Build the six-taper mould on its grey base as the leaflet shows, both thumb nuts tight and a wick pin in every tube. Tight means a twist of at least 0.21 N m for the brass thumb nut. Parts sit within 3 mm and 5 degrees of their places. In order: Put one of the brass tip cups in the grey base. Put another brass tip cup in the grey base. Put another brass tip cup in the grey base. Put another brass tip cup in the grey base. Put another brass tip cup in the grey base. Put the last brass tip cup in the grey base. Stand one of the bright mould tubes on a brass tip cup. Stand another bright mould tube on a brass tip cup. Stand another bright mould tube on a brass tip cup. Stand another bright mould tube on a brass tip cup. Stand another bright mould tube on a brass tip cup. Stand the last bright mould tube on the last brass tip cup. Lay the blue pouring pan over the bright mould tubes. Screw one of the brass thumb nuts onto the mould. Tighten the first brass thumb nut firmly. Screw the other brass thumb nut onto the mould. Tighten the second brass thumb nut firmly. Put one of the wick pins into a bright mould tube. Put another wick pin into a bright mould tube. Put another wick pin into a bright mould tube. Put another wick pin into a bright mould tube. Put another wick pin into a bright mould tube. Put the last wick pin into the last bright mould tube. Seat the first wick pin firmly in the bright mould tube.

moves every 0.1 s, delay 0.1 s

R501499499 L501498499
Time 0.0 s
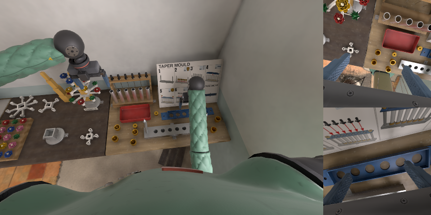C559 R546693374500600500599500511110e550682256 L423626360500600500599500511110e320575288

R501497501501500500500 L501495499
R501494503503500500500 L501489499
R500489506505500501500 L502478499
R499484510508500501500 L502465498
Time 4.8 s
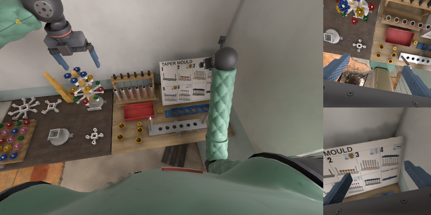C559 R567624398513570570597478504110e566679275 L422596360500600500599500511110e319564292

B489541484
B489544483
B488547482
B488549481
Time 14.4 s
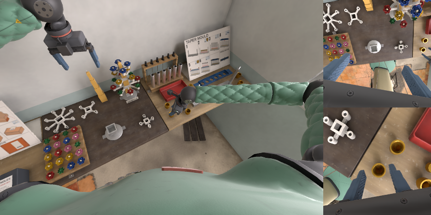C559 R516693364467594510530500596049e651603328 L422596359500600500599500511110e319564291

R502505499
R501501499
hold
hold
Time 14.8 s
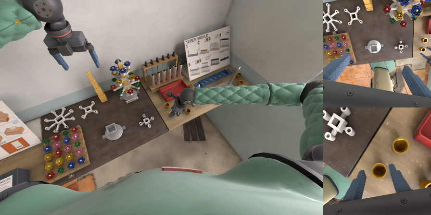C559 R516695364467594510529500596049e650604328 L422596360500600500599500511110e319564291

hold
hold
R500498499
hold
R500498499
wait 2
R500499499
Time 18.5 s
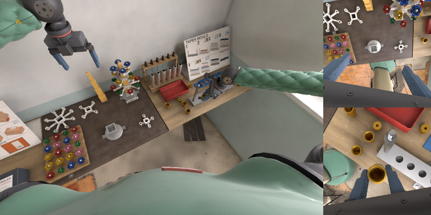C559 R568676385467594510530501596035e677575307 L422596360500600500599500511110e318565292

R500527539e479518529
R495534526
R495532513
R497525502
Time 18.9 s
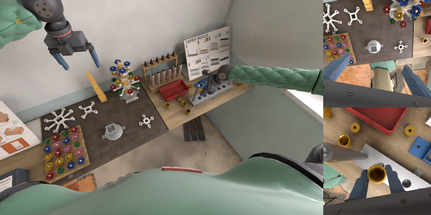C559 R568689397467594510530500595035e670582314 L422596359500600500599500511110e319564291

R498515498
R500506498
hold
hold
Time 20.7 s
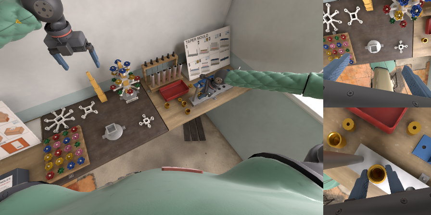C559 R567696398468594510530500595035e668585316 L422596359500600500599500511110e318564291

R499503499
R499503499
R499503499
R500502499
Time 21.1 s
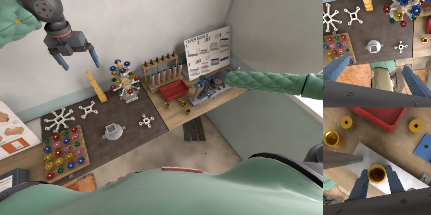C559 R567698398468594510530500595035e668586316 L422596359500600500599500511110e318564291

R500503499
R500503499
R499503498
R500503499
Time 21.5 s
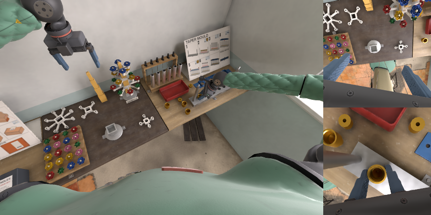C559 R567700398467594510530500595035e667587316 L422596359500600500599500511110e318564291

R500503499
R499498499
hold
R499498499
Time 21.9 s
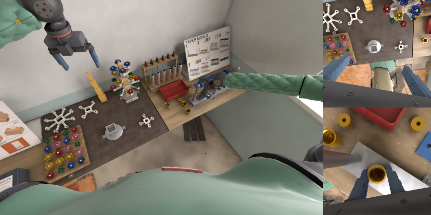C559 R567700398468594511530500595035e667587317 L422596360500600500599500511110e319565292

hold
hold
hold
R499498499500500500514
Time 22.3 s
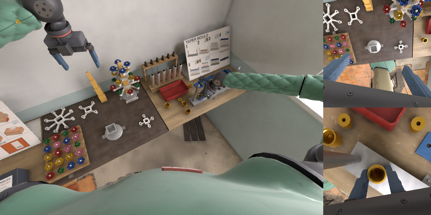C559 R567700398468594510530500595035e667587316 L422596359500600500599500511110e318564291

hold
hold
R500499498
R500498498
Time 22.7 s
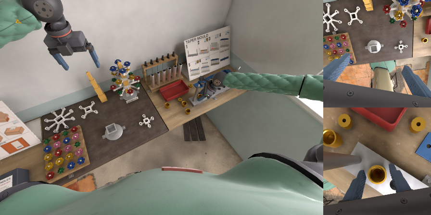C559 R567700398467594510530500595049e667587316 L422596359500600500599500511110e319564291

R500492499
R500483499
R501469498500500499500
R502456497499500497500
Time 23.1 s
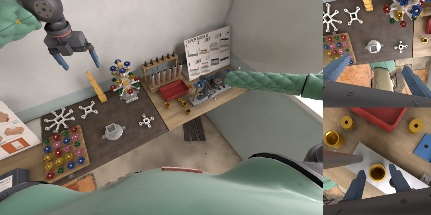C559 R567694397468594510530500595049e669585315 L422596359500600500599500511110e318564291

R505448495499500496500
R507449490499500495500e508478497
R508449484498500495500
R506450480498500495500
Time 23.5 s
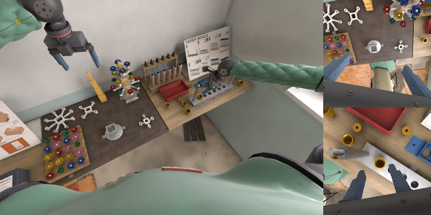C559 R571670393475597508530500595049e674575311 L422596359500600500599500511110e318564291

R495455478498500495500
R480459481498499495500
R467463486498499495500
R459472490498500495500e480501533
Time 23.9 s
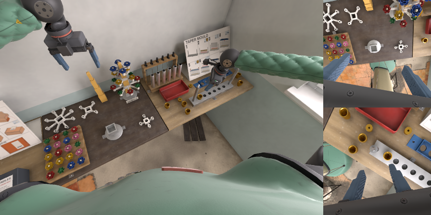C559 R564656387481598506530500596049e674571313 L422596360500600500599500511110e318565292

R454485493499500496500
R456501495499500496500
R463521495498500495500
R470536496498500495500
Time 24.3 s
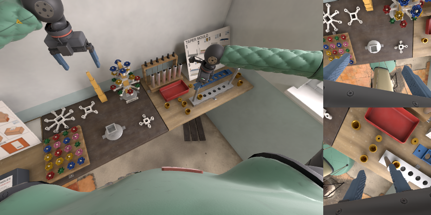C559 R545658384489599503530500595049e664575326 L422596360500600500599500511110e319564291

R480545497499500495500e471524526
R487550498499500495500e473523522
R493552498499500495500
R496551498499500496500
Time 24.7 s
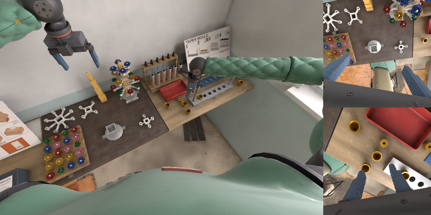C559 R540679384496600501530500595049e654585334 L422596359500600500599500511110e319564291

R499544499499500496500
R500537499499500497500
R500526499500500498500
R501516499
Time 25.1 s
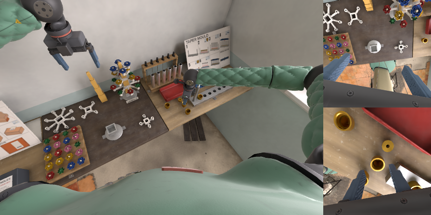C559 R540693384500600500530500595049e648593336 L422596359500600500599500511110e319564291

R500507499
hold
hold
R501498499
hold
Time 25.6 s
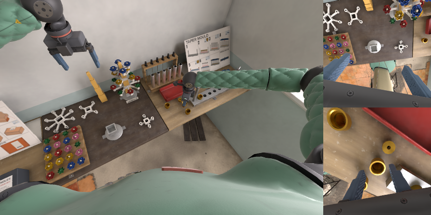C559 R540695384500600500530500595049e648594336 L422596359500600500599500511110e319564291

hold
R501499499
R502499499
hold
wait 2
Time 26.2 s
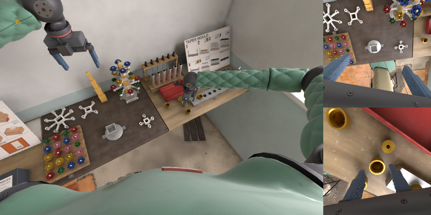C559 R540695384500600500530500595049e648594336 L422596359500600500599500511110e319564291

R500503499
R500507499e493503505
R500512499e491505506
R500514500
R500512499
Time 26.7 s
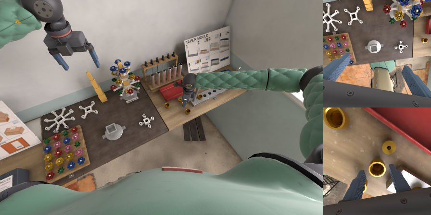C559 R540699384500600500530500595049e647595337 L422596359500600500599500511110e319564291

R501508499
hold
hold
hold
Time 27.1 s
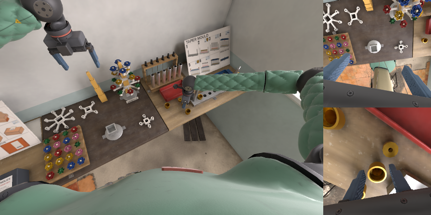C559 R540702384500600500530500595049e646596337 L422596359500600500599500511110e319564291

R500499499500500500460
R500499499500500500460
R500499499500500500460
R501499499500500500465
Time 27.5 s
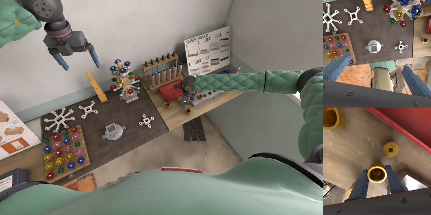C559 R540702384500600500530500595035e646596337 L422596359500600500599500511110e319564291

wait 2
R500495499
R500488499
R501475502500499500500
R503462505500498500500
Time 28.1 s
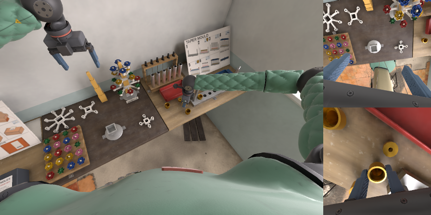C559 R540698384500600500529500596035e647594337 L422596359500600500599500511110e319564291

R505454511500498500500
R507452518500498500500e504478506
R511456525500497500500e502476508
R515461531500497500500
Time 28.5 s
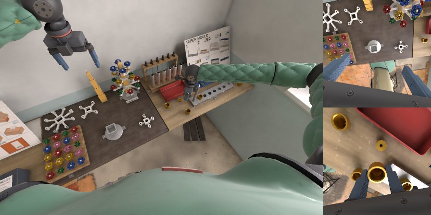C559 R543680392500600500526500597035e651585338 L422596359500600500599500511110e319564291

R521467535500498500500
R527475535500498500500
R534485530500498500500
R541495520500498500500
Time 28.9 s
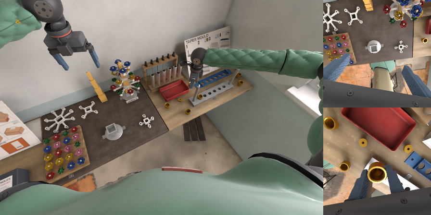C559 R552670405500600500523500597035e654578336 L422596359500600500599500511110e319564291

R544507507500498500500
R545517495501498500500e516499483
R540527487501497500500
R534534484500497500500
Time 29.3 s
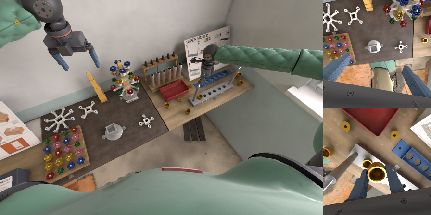C559 R570674407500600500520500598035e662577328 L422595359500600500599500511110e318564291

R523537487
R513536491500499500500
R504528496
R501518498500499499500
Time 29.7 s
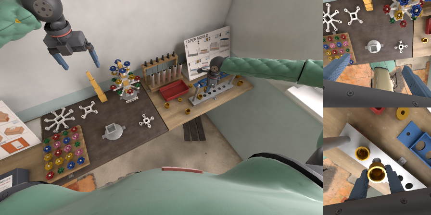C559 R578691403499600500517500599035e663582324 L422595360500600500599500511110e318564291

R499508498
hold
hold
hold
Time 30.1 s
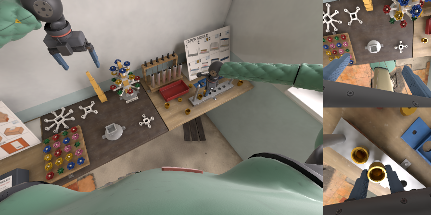C559 R578694402500600500517500599035e663583324 L422595359500600500599500511110e319564291

hold
hold
R499499500
hold
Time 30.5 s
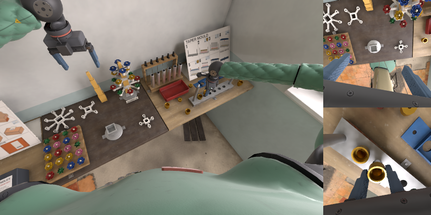C559 R578694403500600500517500599035e662583325 L422595359500600500599500511110e318564291

R498498499
hold
hold
hold
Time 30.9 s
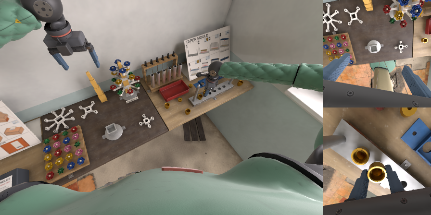C559 R578694403500600500517500599035e662583325 L422595359500600500599500511110e318564291

R501499499
R501501499e495502505
R500502499e494500507
R500502499e494502506
R500503499
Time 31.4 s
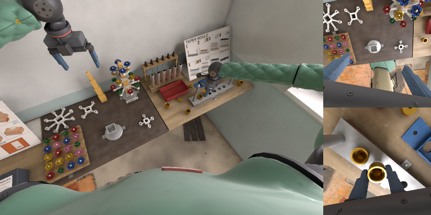C559 R578695403500600500517500599035e662583326 L422596359500600500599500511110e318564291

R500503498
R499503498
R500503499
R500503499
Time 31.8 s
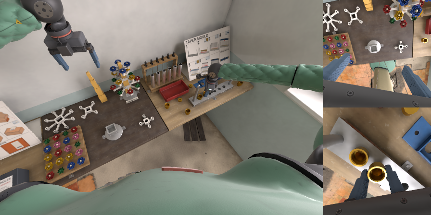C559 R578698403500600500517500599035e661584326 L422596359500600500599500511110e318564291

R500502499
R500503499
R500503499
R499503499
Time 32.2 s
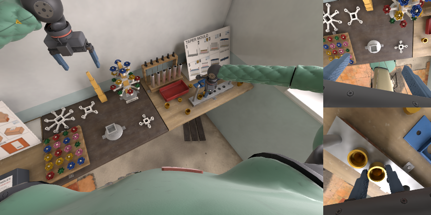C559 R578700403500600499517501599035e661585326 L422596359500600500599500511110e318564291

R499503499
hold
R500498499
hold
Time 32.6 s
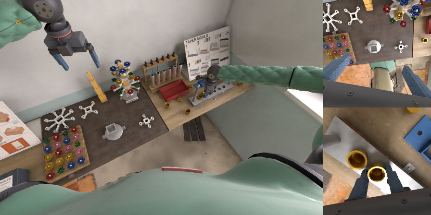C559 R578700403500600500517500599035e661586326 L422596360500600500599500511110e319565292

hold
hold
hold
hold
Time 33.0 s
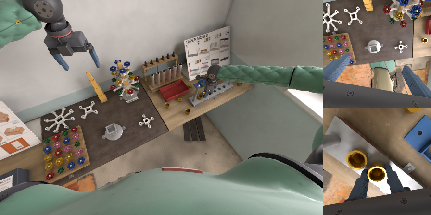C559 R578700403500600499517501599035e661586326 L422596359500600500599500511110e318564291

R500498499500500500514
hold
hold
hold
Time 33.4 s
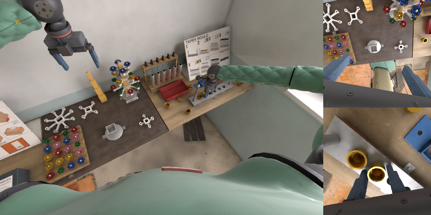C559 R578700403500600499517501599049e661586326 L422596359500600500599500511110e318564291

R500498498
R500492498
R499484499
R497470502
